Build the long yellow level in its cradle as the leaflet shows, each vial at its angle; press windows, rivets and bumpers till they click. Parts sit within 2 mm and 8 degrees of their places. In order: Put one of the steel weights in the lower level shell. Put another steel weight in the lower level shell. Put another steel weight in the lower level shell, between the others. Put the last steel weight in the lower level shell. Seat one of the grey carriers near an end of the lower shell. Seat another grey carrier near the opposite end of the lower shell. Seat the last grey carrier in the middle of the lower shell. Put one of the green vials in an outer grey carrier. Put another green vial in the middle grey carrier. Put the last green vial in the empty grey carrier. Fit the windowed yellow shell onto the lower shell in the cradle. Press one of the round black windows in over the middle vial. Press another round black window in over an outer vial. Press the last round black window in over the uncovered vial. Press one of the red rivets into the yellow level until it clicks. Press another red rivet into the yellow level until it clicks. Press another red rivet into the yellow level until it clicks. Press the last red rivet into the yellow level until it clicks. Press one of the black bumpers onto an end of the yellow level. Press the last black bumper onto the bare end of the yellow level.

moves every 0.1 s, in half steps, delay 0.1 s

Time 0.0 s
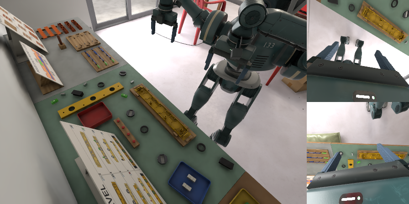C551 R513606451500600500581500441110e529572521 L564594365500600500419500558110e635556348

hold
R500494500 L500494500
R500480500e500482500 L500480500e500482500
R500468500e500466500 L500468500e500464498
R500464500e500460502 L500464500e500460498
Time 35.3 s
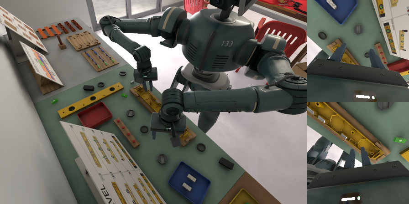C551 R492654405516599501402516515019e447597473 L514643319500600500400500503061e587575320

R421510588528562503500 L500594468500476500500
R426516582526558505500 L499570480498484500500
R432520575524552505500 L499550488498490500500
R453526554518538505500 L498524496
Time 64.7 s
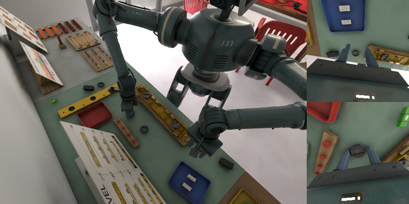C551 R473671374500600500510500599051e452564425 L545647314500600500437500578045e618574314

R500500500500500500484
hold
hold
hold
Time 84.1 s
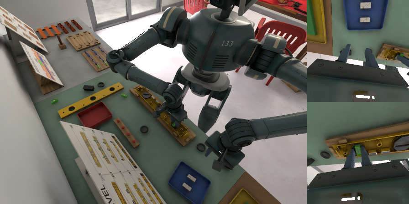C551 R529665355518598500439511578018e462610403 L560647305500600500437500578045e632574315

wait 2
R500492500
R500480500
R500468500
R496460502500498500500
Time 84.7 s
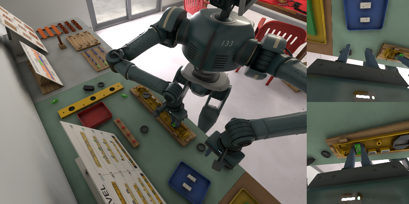C551 R529662355518598500439511579018e461608403 L560647305500600500437500578045e632574315

R479460513498482502500
R462468528494462504505
R446480541492450506500
R433490549490442505500
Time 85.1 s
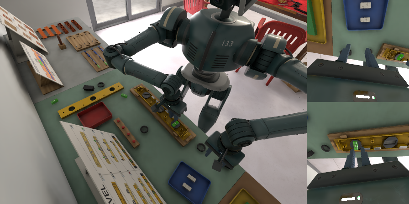C551 R523654360517599500425513565023e456604409 L560647305500600500437500578045e632574315

R429498550490440505500
R431502550492440506500
R431504550494438508500
R429504552494438508500
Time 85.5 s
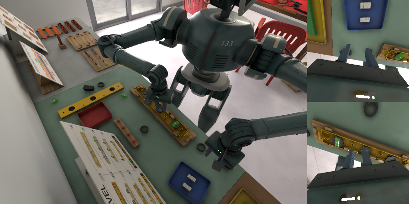C551 R508653371513599500404512524023e447602426 L560647305500600500437500578045e632574315

R429504552494438506500
R429506550494438506500
R429506550494438506500
R431504550496438506500
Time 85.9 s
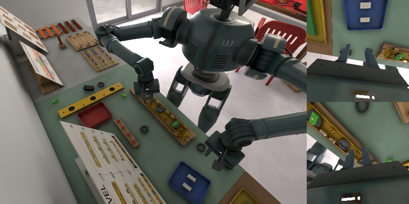C551 R492654383508600500403508477023e443600445 L560647305500600500437500578045e632574315

R431504550498438506500
R429506550498438508500
R431510550498438506500
R431512550498438506500
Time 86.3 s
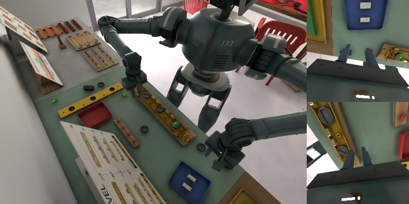C551 R477655394504600500424503435023e445597464 L560647305500600500437500578045e632574315

R436516545498442506500
R446520539500448506500
R462526528500462504500
R479526515500478502500
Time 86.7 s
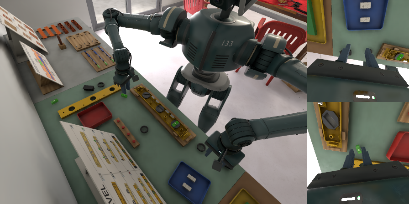C551 R464659404500600500457501410023e448595477 L560647305500600500437500578045e632574315

R492516506500490502500
hold
hold
hold
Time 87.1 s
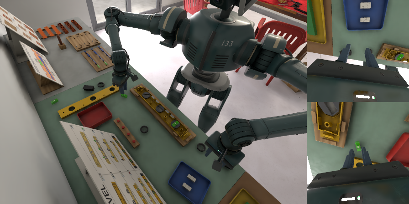C551 R462662405500600500463500407023e448595478 L560647305500600500437500578045e632574315

hold
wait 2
R498510498
R498522498500500498500
R498530498
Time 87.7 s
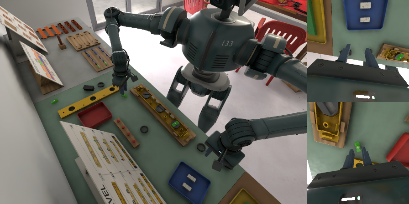C551 R462664405500600500463500407023e448596477 L560647305500600500437500578045e632574315

R500530500
R500524500
R500516500
R500508500
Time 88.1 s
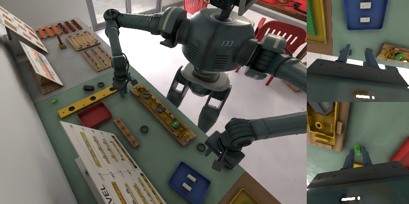C551 R462670405500600500463501407023e448597476 L560647305500600500437500578045e632574315

hold
hold
R500500500500500500485
hold
hold
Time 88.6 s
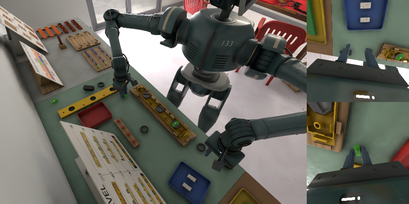C551 R462670405500600500463500407015e448597476 L560647305500600500437500578045e632574315

hold
hold
hold
R500490500500500500492
R500478500
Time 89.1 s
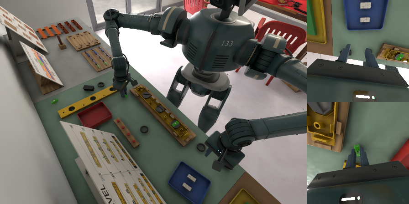C551 R462669405500600500463501407013e448597476 L560647305500600500437500578045e632574315

R500466500
R504458500
R520452491500508500500
R541448478500518500500
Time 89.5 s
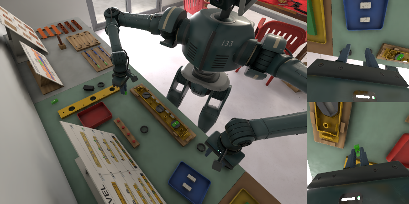C551 R464660404500600500461500408013e448596476 L560647305500600500437500578045e632574315

R568462465500522500500e481496441
R588478455500526500500e479504411
R597488449500528500500e482514391
R601496449500530498500e490516379
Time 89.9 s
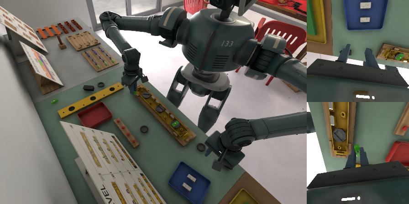C551 R482654394500600500444500417013e444597458 L560647305500600500437500578045e632574315

R599500451500530498500
R599504451500528498500
R591512453500526498500
R580518458498524498500
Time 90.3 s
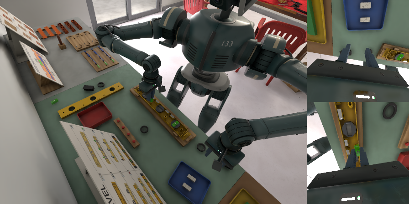C551 R503655383500600500428500431013e446601431 L560647305500600500437500578045e632574315

R553522473498518500500
R529524485500510500500
R510516495
R502506498498502498500
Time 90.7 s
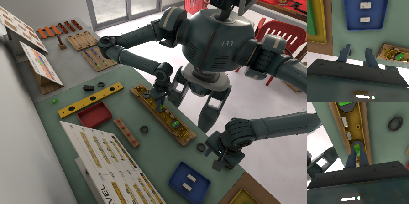C551 R511660379499600500422500437013e450605421 L560647305500600500437500578045e632574315

R500500500
R500500500500500500500
R500500500
hold
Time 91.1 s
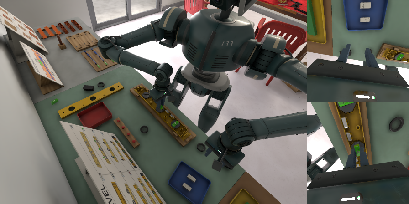C551 R511660379500600500422500438013e450605421 L560647305500600500437500578045e632574315

hold
R500504500502500500500
R500510500504500502500
R502514500
R500514500
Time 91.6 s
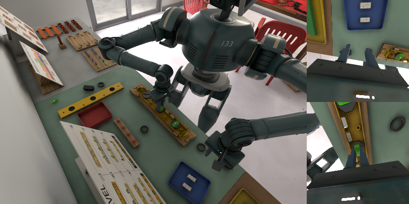C551 R511662379499600501422500438013e450606420 L560647305500600500437500578045e632574315

R500512500
R500510500
R500510500
R500508500
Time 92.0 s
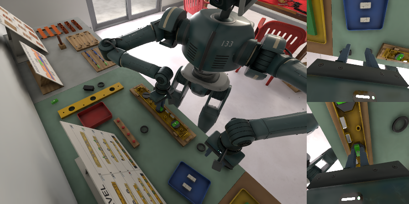C551 R511664379499600501422500438013e450607421 L560647305500600500437500578045e632574315

R500504500
hold
hold
R500500500500500500510
R500500500500500500506
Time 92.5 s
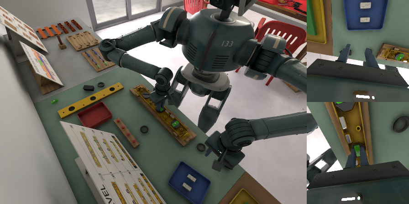C551 R511665379499600501422500438014e450608421 L560647305500600500437500578045e632574315

hold
hold
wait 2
R500490500
R500480500
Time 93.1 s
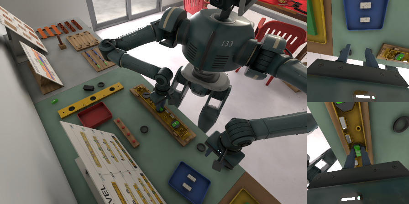C551 R511664379499600501422500438019e450607421 L560647305500600500437500578045e632574315

R500468500
R494460502500502500500
R470454504500516500500
R443454509500530500500
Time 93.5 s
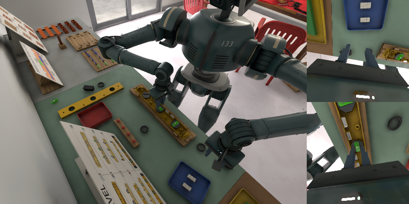C551 R508655379499600501419500442019e449603423 L560647305500600500437500578045e632574315

R417460512500540500500
R401468515500548500500
R391474514500552500500e481472597
R391478514500550500500
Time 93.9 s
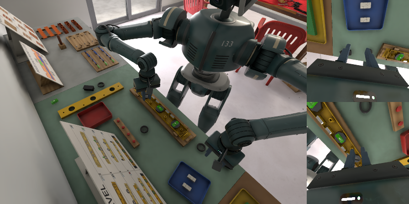C551 R488648383500600501404500473019e444597442 L560647305500600500437500578045e632574315

R389480514500550502500
R389480516500550502500
R391480516500550500500
R391480514500550500500
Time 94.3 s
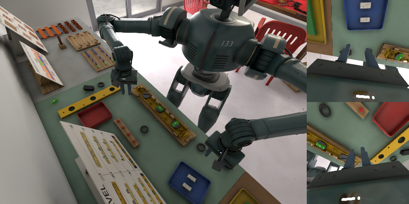C551 R463643386500600500401500512019e443594458 L560647305500600500437500578045e632574315

R391482514500550502500
R391480514500548502500
R399480515500546500500
R409484513500542500500
